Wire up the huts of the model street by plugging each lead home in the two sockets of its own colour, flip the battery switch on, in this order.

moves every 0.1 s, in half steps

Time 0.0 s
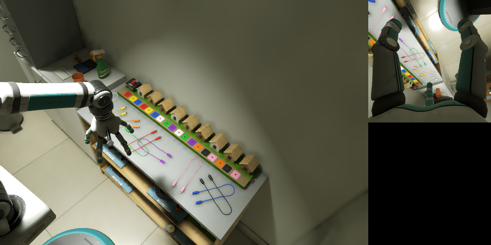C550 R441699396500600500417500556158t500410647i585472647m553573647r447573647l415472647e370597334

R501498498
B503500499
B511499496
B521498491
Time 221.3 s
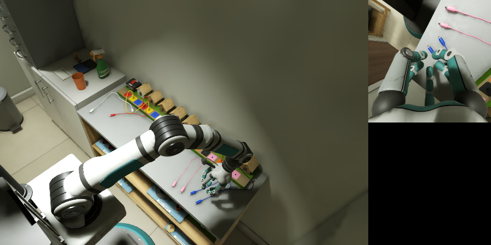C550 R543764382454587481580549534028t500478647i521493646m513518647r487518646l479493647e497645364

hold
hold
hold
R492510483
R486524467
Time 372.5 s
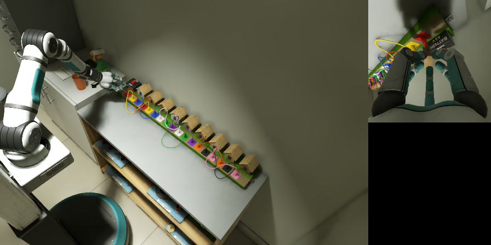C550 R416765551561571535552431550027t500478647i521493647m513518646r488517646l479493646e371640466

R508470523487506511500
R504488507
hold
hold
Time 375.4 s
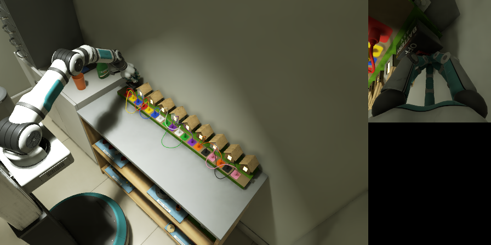C550 R437773575537588529569453555008t500491645i513496647m508511646r492511647l487496647e388666472

R499506496t500494503
R498502493t500493503
R486484484t500492504
R470462473t500491504
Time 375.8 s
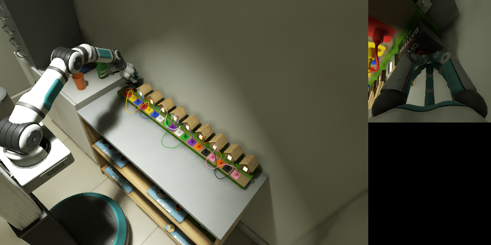C550 R435772573537588529569453555011t500486647i513496647m508511646r492511647l487496647e387664472

R461438469
R462428470t500500499
R475440477t500504498
R489458487
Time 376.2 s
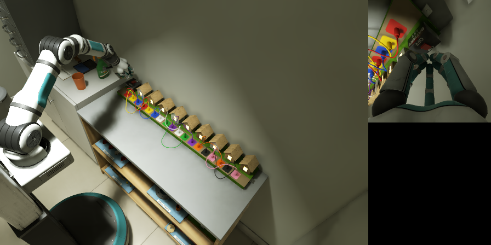C550 R428759568537588530569453555012t500485647i513495647m508511646r492511647l487496647e383648468

R495478495
hold
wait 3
R501496496
hold
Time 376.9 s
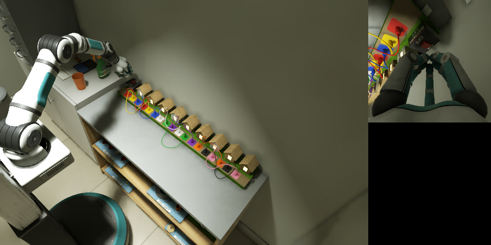C550 R428757568537588529569453555011t500486647i513495647m508511646r492511647l487496647e383646467

R501496496
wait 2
R498476475498502499500t500497500i504499500m502503500r498503500l496499500
R495456449496502501500t500493500i507498500m504506500r496506500l493498500
R491446415496504501500t500490500i510497500m506508500r494509500l490497500
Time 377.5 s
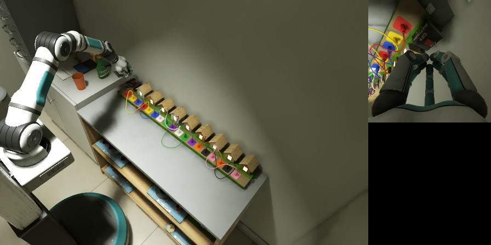C550 R428753564537589528570454555016t500483646i515495646m509513646r491513647l485495646e382640464

R490452388493508502500t500489500i511497500m507509500r493510500l489496500
R488456373494514500500t500489500i512496500m507510500r492510500l488496500
R487460368496518499500t500489500i512496500m507510500r492510500l488496500
R485466366498522499500t500489500i512496500m508510500r493510500l488496500
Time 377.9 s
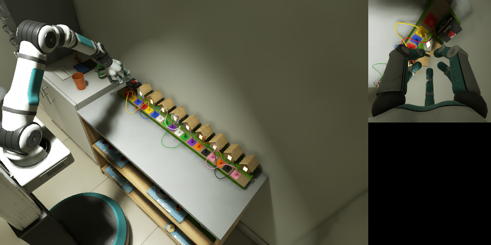C550 R425744538539589522574455550043t500470646i528491646m517524646r483524646l472491646e379622449

R485468366502524499500t500488500i512496500m508510500r493510500l488496500
R488472373504522499500t500488500i511496500m507510500r493510500l488496500
R489474383504520499500t500488500i511496500m507510500r493510500l488496500
R491480407504516499500t500489500i511496500m507510500r493510500l489496500
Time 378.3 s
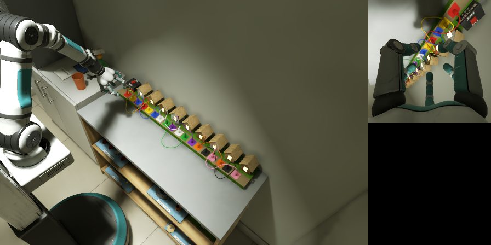C550 R422738512543589518581454537072t500455647i541486646m526535646r474535647l458486646e375609433

R493486432502512499500t500492500i509497500r494507500l491497500
R497492464
Rr498502500
hold
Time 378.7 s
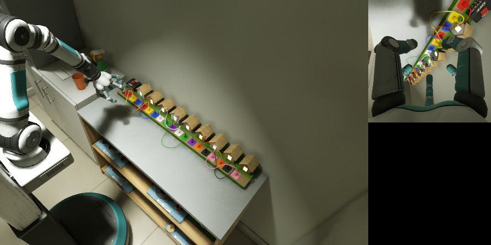C550 R421736503544588517582453532088t500448647i550483646m530542646r469542646l450483646e374605427

R501500498
hold
hold
hold
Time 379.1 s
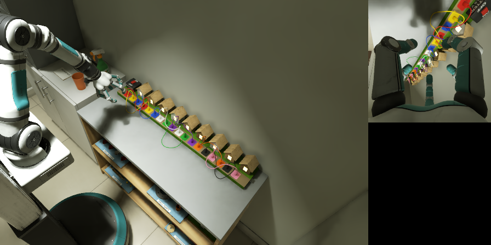C550 R421736503544588517582453532089t500447647i550483646m530542646r469542646l450483646e374605427

hold
hold
hold
hold
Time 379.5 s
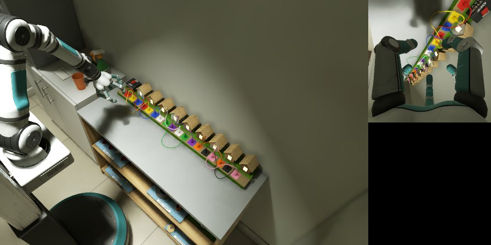C550 R421736503544588517582453532089t500447647i550483646m530542646r469542646l450483646e374605427

done
